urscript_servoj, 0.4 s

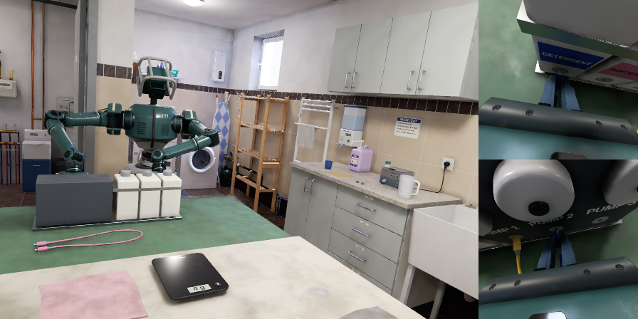R joints 88 58 -114 89 -117 30 39, 605 -334 919, 63 11 -77, 19 -98 1, 12. L joints 85 14 -109 94 -137 75 104, 542 29 920, 62 10 -78, 17 -99 0, 13. Torso joints 444. Base. Camera 2071 -132 1405, -93 32 -18, 30 95 10
servoj([1.5431, 1.0070, -1.9832, 1.5453, -2.0452, 0.5253, 0.6856]) # right
rq_move(227) # right
servoj([1.4845, 0.2401, -1.9019, 1.6323, -2.3825, 1.3128, 1.8095]) # left
rq_move(226) # left
set_torso([0.444])
set_base([0.000, 0.000, 0.0000])

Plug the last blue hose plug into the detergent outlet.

servoj([1.5407, 0.9901, -1.9805, 1.5223, -2.0264, 0.5236, 0.6708]) # right
rq_move(255) # right
servoj([1.4824, 0.2397, -1.9003, 1.6147, -2.3803, 1.3009, 1.7964]) # left
rq_move(255) # left
set_base([0.000, 0.000, 0.0002])
